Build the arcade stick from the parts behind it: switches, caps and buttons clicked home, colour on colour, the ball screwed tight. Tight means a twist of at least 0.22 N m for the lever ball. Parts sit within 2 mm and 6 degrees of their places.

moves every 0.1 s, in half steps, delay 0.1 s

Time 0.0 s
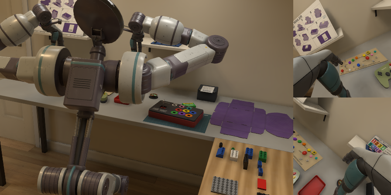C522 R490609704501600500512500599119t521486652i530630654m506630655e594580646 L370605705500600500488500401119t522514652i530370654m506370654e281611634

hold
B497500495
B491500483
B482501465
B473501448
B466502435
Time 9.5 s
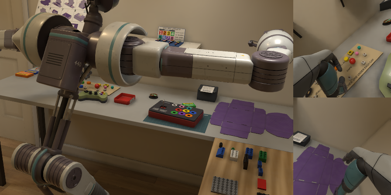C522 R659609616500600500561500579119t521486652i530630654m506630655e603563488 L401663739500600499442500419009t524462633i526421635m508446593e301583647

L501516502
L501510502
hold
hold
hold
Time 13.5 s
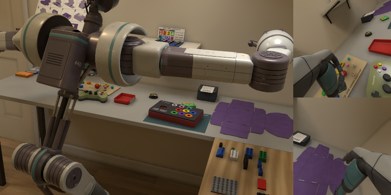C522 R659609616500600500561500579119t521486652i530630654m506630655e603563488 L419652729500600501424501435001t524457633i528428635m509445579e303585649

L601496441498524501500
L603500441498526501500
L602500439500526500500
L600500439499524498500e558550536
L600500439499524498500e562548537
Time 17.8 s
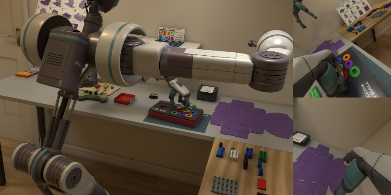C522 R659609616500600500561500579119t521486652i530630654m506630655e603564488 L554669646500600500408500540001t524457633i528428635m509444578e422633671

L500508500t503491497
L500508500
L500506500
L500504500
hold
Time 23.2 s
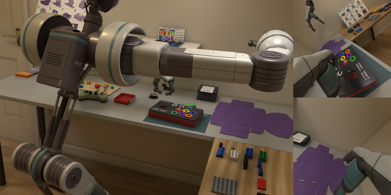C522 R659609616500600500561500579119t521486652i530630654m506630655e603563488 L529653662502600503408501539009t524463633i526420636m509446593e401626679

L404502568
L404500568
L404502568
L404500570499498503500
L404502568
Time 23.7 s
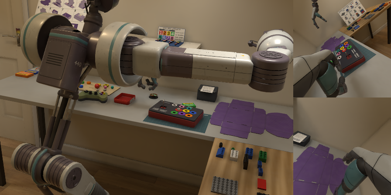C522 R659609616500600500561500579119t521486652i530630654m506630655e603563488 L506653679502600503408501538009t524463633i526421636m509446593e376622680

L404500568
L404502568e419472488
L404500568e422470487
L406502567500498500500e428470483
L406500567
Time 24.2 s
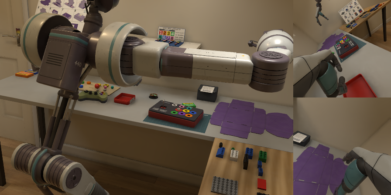C522 R659609616500600500561500579119t521486652i530630654m506630655e603563488 L482653696501600503407500538009t524463633i526421636m509446593e355616677

L404500568
L404502568
L404502568
L406500569498498501500
L404500568e455472485
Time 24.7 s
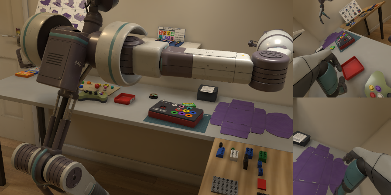C522 R659609616500600500561500579119t521486652i530630654m506630655e603563488 L458653713502600503407500537009t524463633i526421636m509446593e339610672

L404504568502498499500e455472485
L405510565506498500500e457474482
L412530559510498499500e459486477
L422550552515498495500e459492471
L441568539
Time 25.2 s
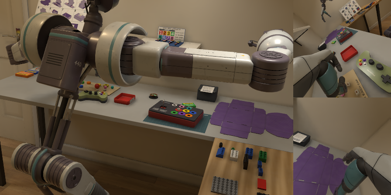C522 R659609616500600500561500579119t521486652i530630654m506630655e603563488 L435657729503600507406500535009t524463633i526421636m509446593e328604667

L464570526502500499500
L486562515491500505500
L498544507483500507500
L502522506483500507500
L503508501
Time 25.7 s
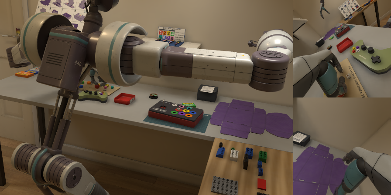C522 R659609616500600500561500579119t521486652i530630654m506630655e603563488 L428671734502600502406501535009t524463633i526421636m509446593e329608665

hold
hold
hold
hold
hold
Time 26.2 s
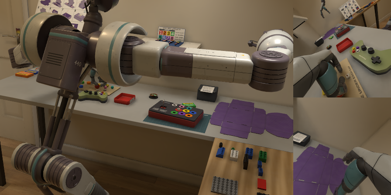C522 R659609616500600500561500579119t521486652i530630654m506630655e603563488 L428671734501600500406501535009t524463633i526421636m509446593e331609667

hold
hold
L496510493
L491522486
L489532485
L490534488
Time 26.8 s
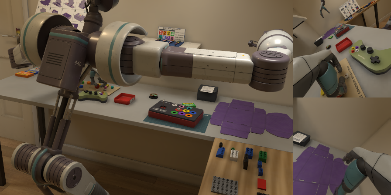C522 R659609616500600500561500579119t521486652i530630654m506630655e603563488 L428673733500600500406500535009t524463633i526421636m509446593e330609666

L494528494500498500500
L499518496
L500508500
hold
hold
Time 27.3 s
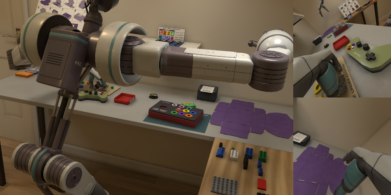C522 R659609616500600500561500579119t521486652i530630654m506630655e603563488 L426679731501600500406500534009t524463633i526421636m509446593e329611664

hold
Lt500498500i500504500
Lt500497500i500505500
Lt500497500i501505500
Lt500497500i501505500
Lt500497500i501505500
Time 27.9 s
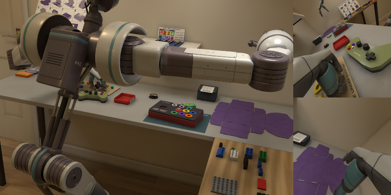C522 R659609616500600500561500579119t521486652i530630654m506630655e603563488 L426679731500600500406500534004t524460633i527426636m509446593e329611664

Lt500500499i500502499
Lt501496497i501504497m500500497
Lt501492496i501507495m500501496
L500496500t501491496i501507496m500501496
L499488498502500499500t501490497i501508497m500500496
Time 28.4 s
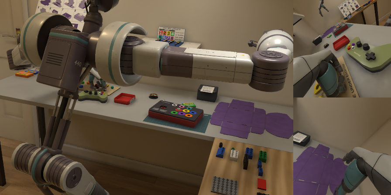C522 R659609616500600500561500579119t521486652i530630654m506630655e603563488 L426679731500600500406500534001t524459632i527429635m509447590e329611664

L501470497504500499500m500500496
L501450497i502509496m500500496e486474502
L510428493506502498500m500500496
L520412483508502498500
L539410469504502499500m500500496
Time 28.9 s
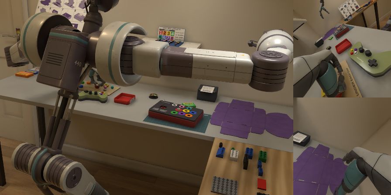C522 R659609616500600500561500579119t521486652i530630654m506630655e603563488 L428668730501600504406500535000t524458633i528428635m509447584e326607664

L562422456496502501500
L582448441
L595474435496502501500m500499498e534510523
L596492430498502501500
L597498428
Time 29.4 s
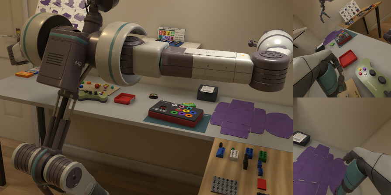C522 R659609616500600500561500579119t521486652i530630654m506630655e603563488 L445653717501600503407499536000t524458633i528428635m509446580e329605667

L599498427499502498500t502492496m500498499
L599498429
L599500429500504500500e560526523
L597502428e562524523
L597500428e567526521
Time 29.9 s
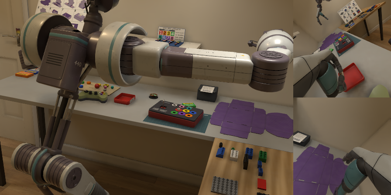C522 R659609616500600500561500579119t521486652i530630654m506630655e603563488 L470653699501600503408499538001t524458633i528428635m509444578e342612673

L597500430499502498500e571530520
L599500429
L597500430500502500500
L599500427500502500500
L597500428
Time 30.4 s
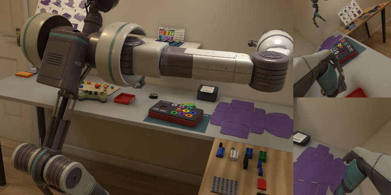C522 R659609616500600500561500579119t521486652i530630654m506630655e603563488 L494653681500600503408499539001t524458633i528428635m509444578e361619678

L597500428
L597498430502502499500
L599500427e598516505
L599500427499502498500e599512502
L597500428499502498500
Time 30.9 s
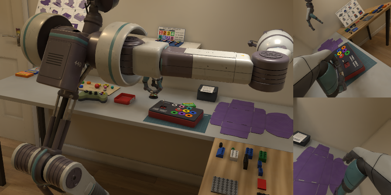C522 R659609616500600500561500579119t521486652i530630654m506630655e603563488 L518653663500600503409499541001t524458633i528428635m509444578e385624680

R500500500 L597500430
L597500428502502499500
L599500427
L599500427501502497500
L597502428499502498500
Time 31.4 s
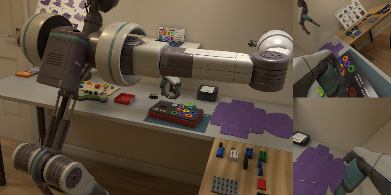C522 R659609616500600500561500579119t521486652i530630654m506630655e603563488 L543653645500600503409499542001t524458633i528428635m509444578e412627677

L594514431499502498500
L588530435
L571548446502502499500
L549560464e539518471
L526558483499502498500
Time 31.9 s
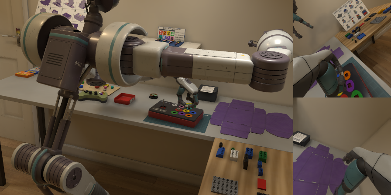C522 R659609616500600500561500579119t521486652i530630654m506630655e603563488 L564660629500600503410499544001t524458633i528428635m509444578e435630669

L510544497496500499500
L501526502494500500500
hold
hold
hold
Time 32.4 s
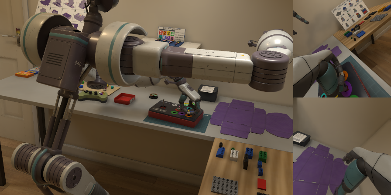C522 R659609616500600500561500579119t521486652i530630654m506630655e603563488 L566668628500600500410500544001t524458633i528428635m509444578e437633666

hold
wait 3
L502504499500492500500
L502508499500484500500
L500510500500486500500
L500508500
